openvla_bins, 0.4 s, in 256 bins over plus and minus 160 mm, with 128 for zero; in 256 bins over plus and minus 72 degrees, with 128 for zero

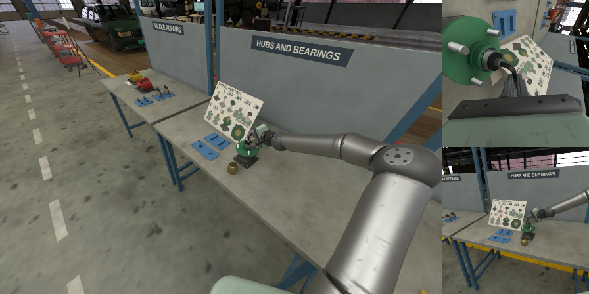R 168 -74 875, -34 -23 91, -42 -83 -37, 7. Camera 699, 0 -75 -66

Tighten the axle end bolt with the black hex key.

127 128 128 128 125 125 0
